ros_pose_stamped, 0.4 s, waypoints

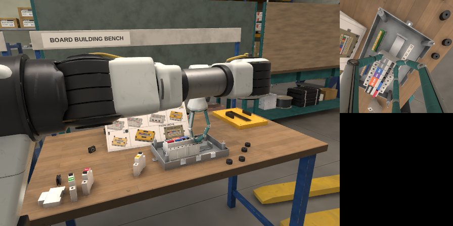R 455 -631 71, 3 0 -100, -100 1 -3, 28, tips 0 -51 201, 6 0 199, -4 1 198. Base. Camera -373 -204 497, 89 -33 -30, -35 -93 -3
pose: {position: {x: 0.4552, y: -0.6312, z: 0.0714}, orientation: {x: -0.704, y: 0.710, z: -0.012, w: 0.012}}
gripper: {position: 0.0282}
thumb: {thumb_x: 0.0000, thumb_y: -0.0510, thumb_z: 0.2012}
index: {index_x: 0.0064, index_y: 0.0004, index_z: 0.1986}
middle: {middle_x: -0.0040, middle_y: 0.0008, middle_z: 0.1983}
base: {forward: 0.0000, left: 0.0000, turn_left: 0.000}

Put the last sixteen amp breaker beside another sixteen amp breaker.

pose: {position: {x: 0.4553, y: -0.6303, z: 0.0522}, orientation: {x: -0.701, y: 0.713, z: -0.011, w: 0.011}}
gripper: {position: 0.0127}
thumb: {thumb_x: 0.0000, thumb_y: -0.0176, thumb_z: 0.1965}
index: {index_x: -0.0012, index_y: 0.0038, index_z: 0.1970}
middle: {middle_x: -0.0021, middle_y: 0.0029, middle_z: 0.1975}
base: {forward: -0.0001, left: -0.0001, turn_left: 0.000}
